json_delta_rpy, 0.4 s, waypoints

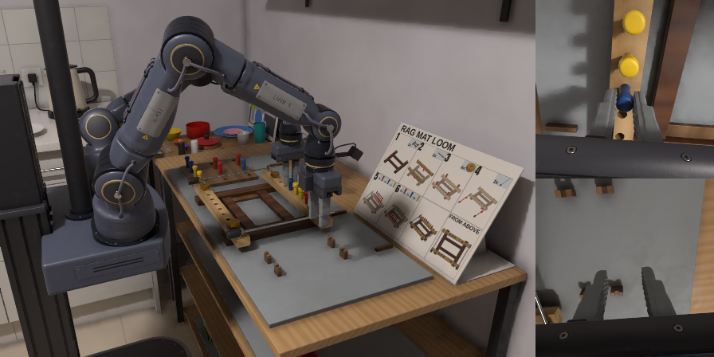R 460 -380 153, 0 0 -100, 0 -100 0, 35. L 572 -15 89, 0 0 -100, -100 0 0, 17. Base. Camera -33 -1215 645, 37 85 -38, 91 -41 -1

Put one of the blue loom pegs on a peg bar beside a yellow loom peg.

{"right": {"position": {"x": 0.1, "y": 0.0, "z": 0.0}}, "left": {"position": {"x": 0.8, "y": 0.5, "z": 0.0}, "rotation": {"roll": 0.0, "pitch": 0.1, "yaw": -0.3}, "grip": 0.32}, "base": {"forward": 0.1, "left": 0.0, "turn_left": 0.0}}
